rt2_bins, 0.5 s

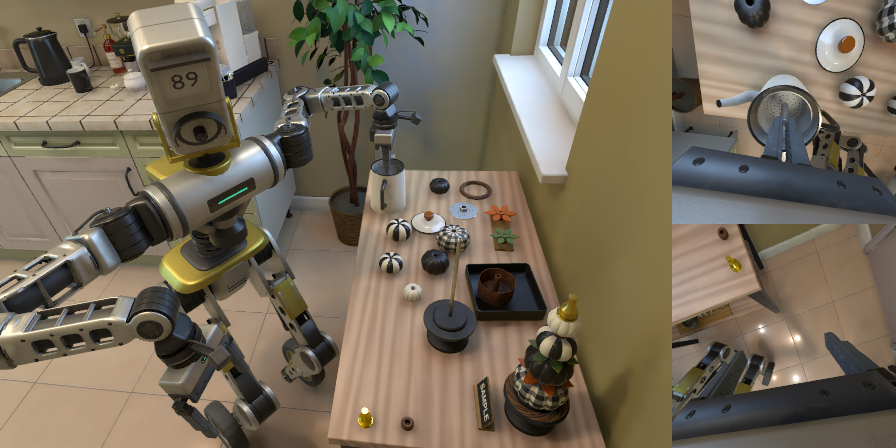R 395 -247 165, 26 15 -95, 49 -87 0, 108. L 109 511 153, 2 2 -100, 52 -85 0, 6. Base. Camera 840 -356 831, -59 52 -62, 70 71 -8

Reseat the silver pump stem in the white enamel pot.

0 128 128 128 128 128 128 4 130 129 129 114 149 129 241 128 128 128
